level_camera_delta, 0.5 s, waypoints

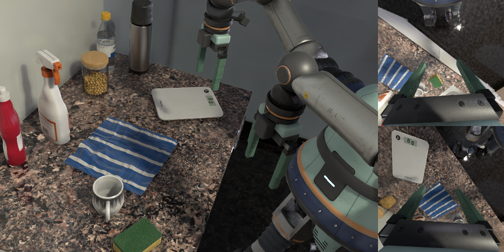R 120 538 861, 0 100 0, 43 0 -90, 80. L 221 536 540, 0 100 0, 43 0 -90, 80. Camera 1684, 8 64 77, 99 -13 0

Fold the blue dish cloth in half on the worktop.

R495507509499509500500
